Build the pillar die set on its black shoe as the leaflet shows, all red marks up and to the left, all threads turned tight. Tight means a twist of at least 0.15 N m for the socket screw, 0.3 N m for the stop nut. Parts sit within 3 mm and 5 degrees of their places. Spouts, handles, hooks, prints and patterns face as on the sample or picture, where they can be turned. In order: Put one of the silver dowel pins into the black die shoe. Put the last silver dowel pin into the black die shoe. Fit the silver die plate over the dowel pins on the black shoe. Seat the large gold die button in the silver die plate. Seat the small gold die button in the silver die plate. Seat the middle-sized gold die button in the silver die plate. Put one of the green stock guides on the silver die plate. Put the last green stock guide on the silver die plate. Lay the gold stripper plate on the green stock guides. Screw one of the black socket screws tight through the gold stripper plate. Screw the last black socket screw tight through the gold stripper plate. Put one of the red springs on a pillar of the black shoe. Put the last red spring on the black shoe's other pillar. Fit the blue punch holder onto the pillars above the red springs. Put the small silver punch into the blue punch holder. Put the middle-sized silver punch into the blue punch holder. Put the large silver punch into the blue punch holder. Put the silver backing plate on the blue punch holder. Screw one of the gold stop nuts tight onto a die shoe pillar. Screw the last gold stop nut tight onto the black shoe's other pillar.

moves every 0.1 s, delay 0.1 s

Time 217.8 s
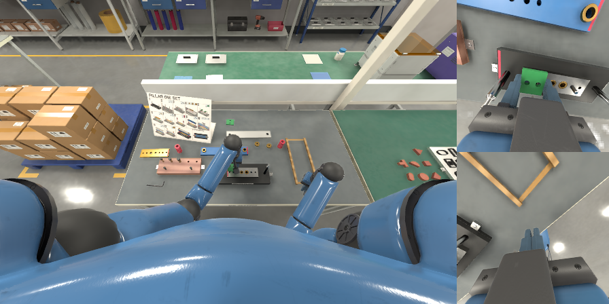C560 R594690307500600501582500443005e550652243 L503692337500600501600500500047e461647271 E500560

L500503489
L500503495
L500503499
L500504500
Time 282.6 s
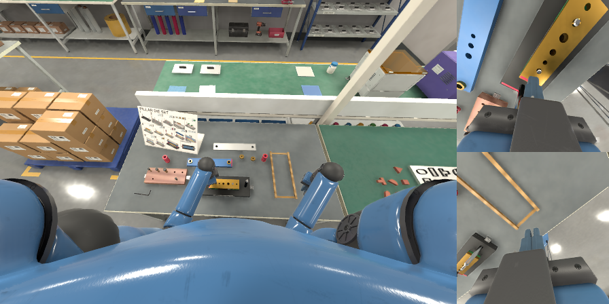C560 R594690307500600501582500443005e550652243 L474713323500600500545500411000e446652249 E500560

L500500500500442500500
L500500500500442500500
L500500499500442500500
L500500499500443500500
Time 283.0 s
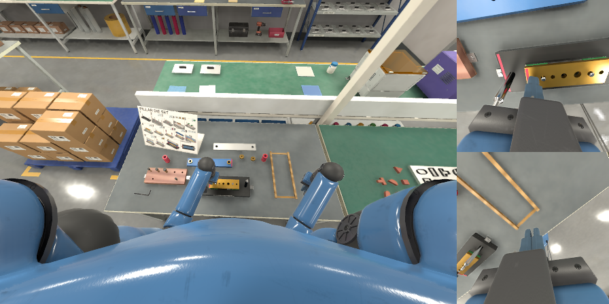C560 R594690307500600501582500443005e550652243 L474713323500600500599500489000e446652248 E500560

L500500500500443500500
L500500500500443500500
L500500500500443500500
L500500500500443500500
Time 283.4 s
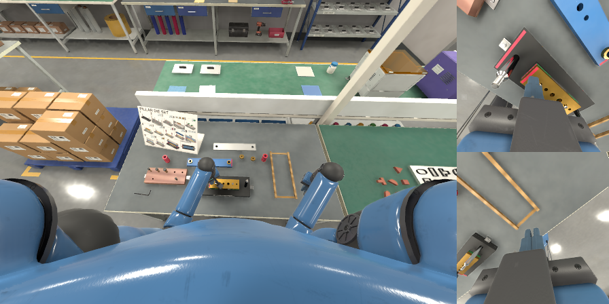C560 R594690307500600501582500443005e550652243 L474713323500600500579500561000e446652248 E500560

L500499500500442500500
L500499500500442500500
L500500500500443500500
L500500500500443500500
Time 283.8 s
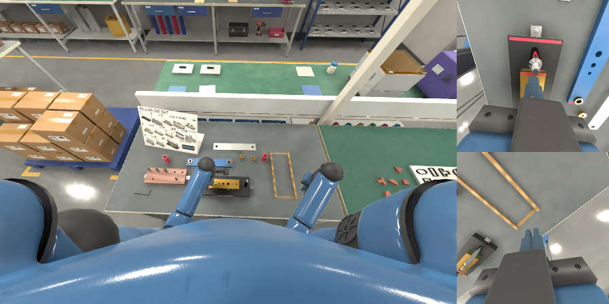C560 R594690307500600501582500443005e550652243 L474713323500600500504500600000e446652248 E500560

L500500500500444500500
L500500500500452500500
L500500500500463500500
L500503500500479500500
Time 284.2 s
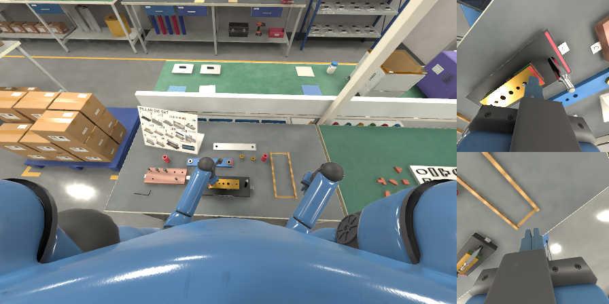C560 R594690307500600501582500443005e550652243 L474713323500600500425500566000e446652249 E500560

L500506499
L500506499
L499506499
hold
